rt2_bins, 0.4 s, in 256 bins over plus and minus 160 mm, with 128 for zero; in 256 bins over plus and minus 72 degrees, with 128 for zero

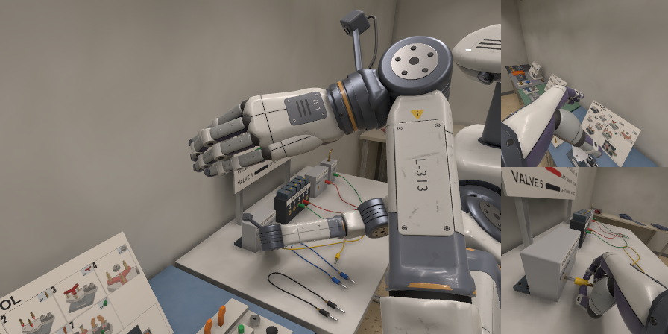R 637 -145 34, 44 -24 -87, -8 -97 22, 3, tips 18 34 106, 18 58 108, 6 45 64, -10 43 56, -22 42 51. L 343 434 615, 73 -16 -67, -41 -88 -24, 96, tips 15 12 123, 21 -106 124, 4 -106 125, -13 -107 122, -28 -104 102. Base. Camera 71 803 773, 52 -77 -37, -83 -56 -1

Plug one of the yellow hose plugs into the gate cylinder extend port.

0 132 128 128 128 128 128 255 128 133 126 129 123 126 128 127 128 128 128 129 128 128 128 128 128 128 128 128 128 0 128 128 128 128 128 128 128 128 128 128 128 128 128 128 128 128 128 128
